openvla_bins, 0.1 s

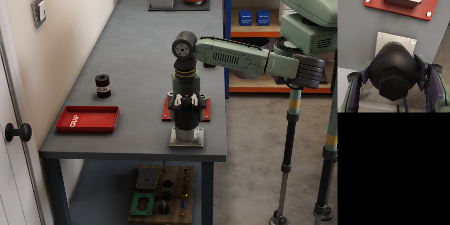R 57 8 1558, 4 85 53, 99 -9 7, 77. Base. Camera 916, -4 -85 -52

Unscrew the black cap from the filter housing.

129 128 128 126 94 107 136 128 128 128
